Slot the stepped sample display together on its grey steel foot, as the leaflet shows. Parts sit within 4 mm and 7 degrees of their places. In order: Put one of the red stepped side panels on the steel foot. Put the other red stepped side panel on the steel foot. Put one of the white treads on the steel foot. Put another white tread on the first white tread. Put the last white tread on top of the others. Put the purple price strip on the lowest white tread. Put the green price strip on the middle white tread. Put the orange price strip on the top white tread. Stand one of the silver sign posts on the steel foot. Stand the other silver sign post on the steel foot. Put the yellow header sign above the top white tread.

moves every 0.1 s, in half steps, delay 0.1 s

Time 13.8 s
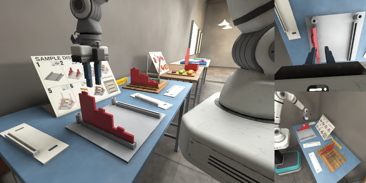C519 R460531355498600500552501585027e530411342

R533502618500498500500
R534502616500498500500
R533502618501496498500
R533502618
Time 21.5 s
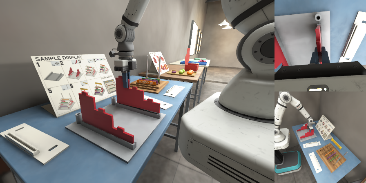C519 R486544395501600499552500585008e534414361

R496502502498500499500
R497504501
R500508500
R500510500502500501500
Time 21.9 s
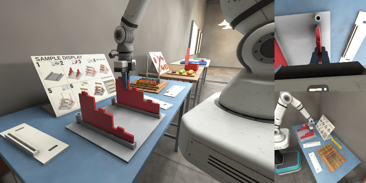C519 R485545395501600498552501585008e533415362

R501510498
R501508498501500503500
R503510499502500504500
R503510499
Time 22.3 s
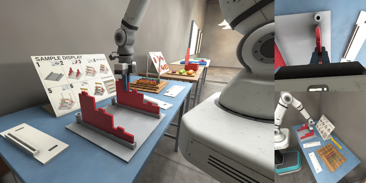C519 R485548395501600499552500585008e532416363

R501506498
hold
hold
R500502500500498500510
R500502500500498500509
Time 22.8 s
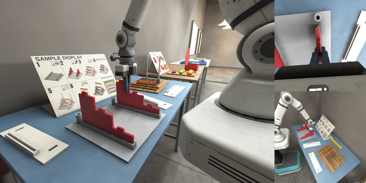C519 R486549395499600500552500585008e532416363

hold
hold
hold
hold
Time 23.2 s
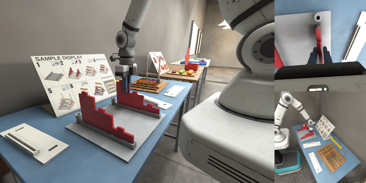C519 R486549395499600501552500586017e532416363

R500496500
R500484500
R500468500
R500448500
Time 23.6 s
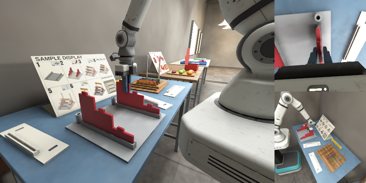C519 R486548395499600500552500586017e532416362

R503434499
R503430499
R500434500
R500454500
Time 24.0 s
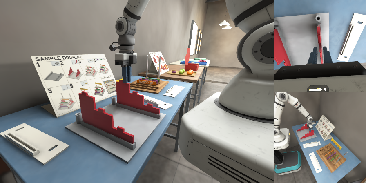C519 R486535395499600501551500586017e540410357

R500476500
R500506500
R499524502
R500522500
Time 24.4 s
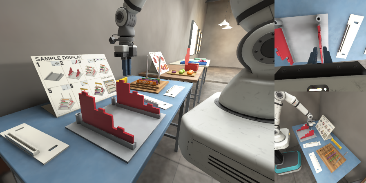C519 R486530395499600500551500586017e543408355

R500508500
hold
hold
B499500501
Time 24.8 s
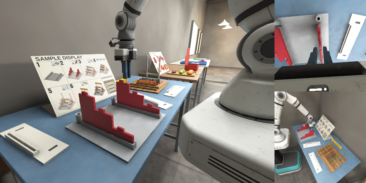C519 R486532395499600500551500586017e541409356

B492500508
B480500520
B470499534
R503496495 B467500540
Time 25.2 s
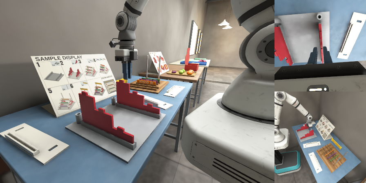C519 R487533391499600500550500586017e543409353

B472501538
B485501531
hold
hold
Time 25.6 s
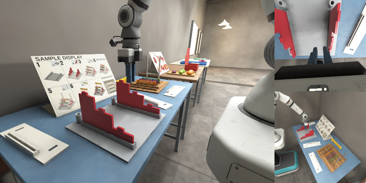C519 R491532375499600501544500590017e549409342

R500502503
hold
hold
hold
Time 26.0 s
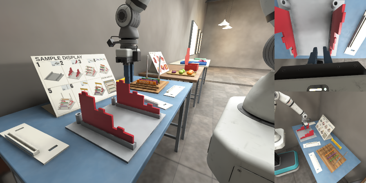C519 R490533374499600500543500590017e548409341

R511510517500506500518 B500500500
R524520536500512500500
R538532558500518500500
R546542573500524500500
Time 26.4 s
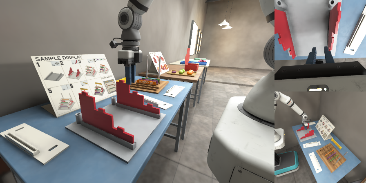C519 R492535378499600500547500588028e548410343

R552548581500528500500
R555554583500528500500
R554560582500526500500
R550564577503522500500
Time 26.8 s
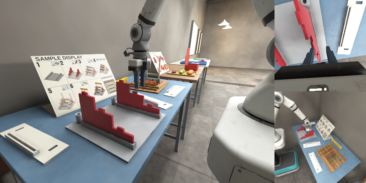C519 R503545395499600500563501578035e547415355

R547564574503512500500
R543562570
R536550557
R526536540
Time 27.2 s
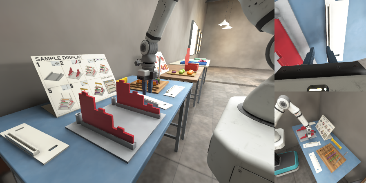C519 R513559411499600500571500571035e547423370

R514518520
hold
hold
hold
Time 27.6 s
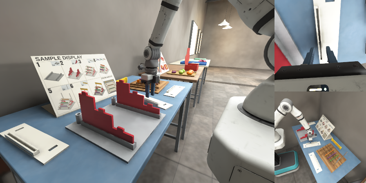C519 R517564417499600501570500571035e547427376

hold
R500520500
R501540498500500500491
R500544500
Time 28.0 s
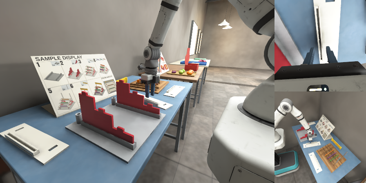C519 R517564417499600501570500571035e546428376

R500534500
R501520498
hold
hold
